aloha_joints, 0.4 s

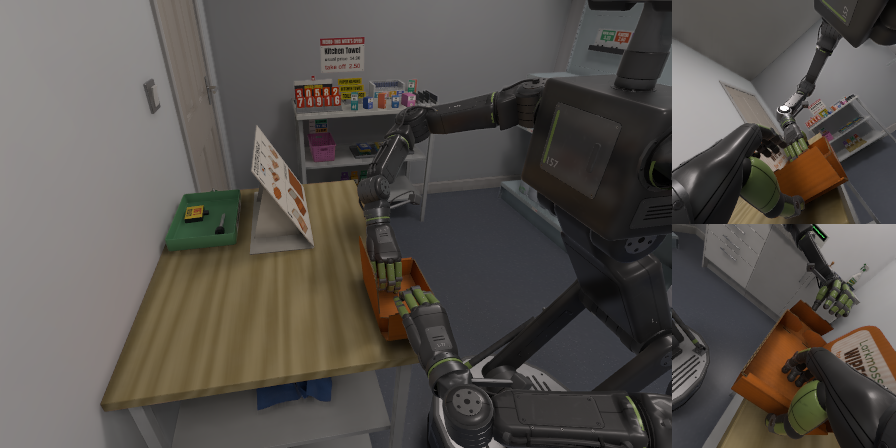R joints 70 40 -94 93 103 -45 -50, 435 -74 835, 0 2 -100, 0 100 2, 59, tips 15 11 124, 20 89 125, 4 81 124, -12 79 121, -28 81 109. L joints 31 44 -45 77 147 -69 -102, 433 126 897, 1 -79 -61, -1 61 -79, 72, tips 14 -3 124, 21 -90 126, 4 -90 126, -13 -91 121, -28 -91 109. Torso joints 447. Base. Camera 665 614 1433, -12 -84 -52, -99 16 -2
[0.533, 0.764, -0.793, 1.340, 2.564, -1.204, -1.788, 0.75, 0.014, -0.003, 0.124, 0.021, -0.090, 0.126, 0.004, -0.090, 0.126, -0.013, -0.091, 0.121, -0.028, -0.091, 0.109, 1.215, 0.692, -1.645, 1.624, 1.791, -0.780, -0.868, 0.62, 0.015, 0.011, 0.124, 0.020, 0.089, 0.125, 0.004, 0.081, 0.124, -0.012, 0.079, 0.121, -0.028, 0.081, 0.109, 0.447, 0.000, 0.000, 0.000]

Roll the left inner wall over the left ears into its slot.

[0.526, 0.749, -0.777, 1.311, 2.549, -1.227, -1.795, 0.75, 0.014, -0.003, 0.124, 0.021, -0.090, 0.126, 0.004, -0.091, 0.126, -0.013, -0.091, 0.121, -0.028, -0.092, 0.108, 1.210, 0.679, -1.667, 1.609, 1.769, -0.785, -0.857, 0.46, 0.015, 0.014, 0.124, 0.021, 0.085, 0.126, 0.004, 0.081, 0.125, -0.012, 0.079, 0.121, -0.028, 0.081, 0.109, 0.446, 0.000, 0.000, 0.000]
